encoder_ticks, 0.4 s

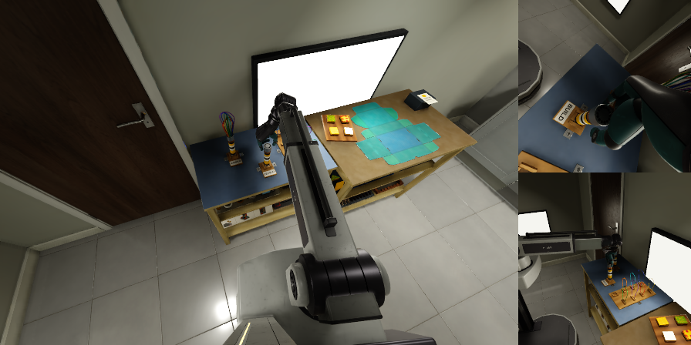R joints -1 87 140 25 -93 -103, 638 77 177, 6 -19 -98, -24 95 -19, 26, tips 15 16 122, 16 79 123, 6 36 86, -9 31 78, -18 32 70. Torso joints 705. Base. Camera 24 166 892, 55 -4 -84, -8 -100 0
2036,3040,140,2335,992,871,26,15,16,122,16,79,123,6,36,86,-9,31,78,-18,32,70,705,0,0,2048

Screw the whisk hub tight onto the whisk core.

1991,3042,181,2207,802,371,26,15,17,122,15,79,123,6,36,86,-9,31,78,-18,33,71,705,0,0,2048
